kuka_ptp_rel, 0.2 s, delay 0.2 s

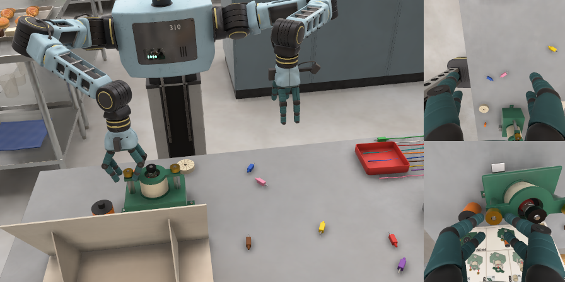R joints 115 28 -123 92 -77 64 153, 538 -124 152, 17 -1 -98, 9 100 0, 32, tips 18 -24 131, 19 24 131, -19 24 131, -19 -24 131. L joints 134 74 -124 115 -76 93 38, 409 331 236, 0 0 -100, 100 0 0, 112, tips 19 66 131, 19 -66 131, -19 -66 131, -19 66 131. Torso joints 689. Base. Camera 1477 75 885, -82 3 -57, 8 99 -6

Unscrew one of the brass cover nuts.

R: PTP_REL {A1 -0.08, A2 0.03, A3 -0.01, A4 0.01, A5 -0.08, A6 -0.04, A7 0.01}
R: GRIP(24.9)
R: SET_thumb({thumb_x 0.0, thumb_y 4.9, thumb_z 0.0})
R: SET_index({index_x 0.0, index_y -5.1, index_z 0.1})
R: SET_middle({middle_x 0.0, middle_y -5.7, middle_z -0.2})
R: SET_ring({ring_x 0.0, ring_y 4.8, ring_z -0.2})
